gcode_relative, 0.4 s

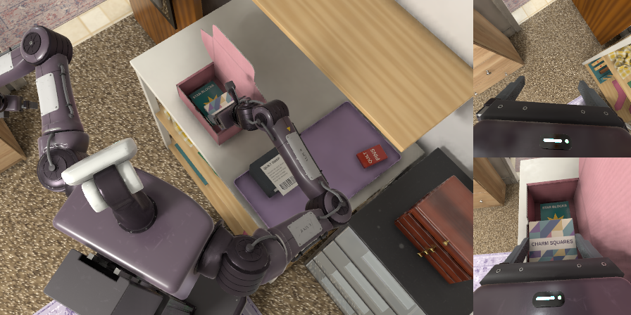R 513 71 113, 27 58 -77, 90 -43 0, 92. L 217 687 93, 34 25 -90, 47 -88 -7, 110. Base. Camera -39 -274 1312, 33 18 -93, 47 -88 0

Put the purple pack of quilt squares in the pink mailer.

T1 G91 G1 X28.0 Y47.1 Z-0.3 A-1.3 B0.6 C0.7 S82.8
T2 G91 G1 X0.0 Y0.3 Z-0.2
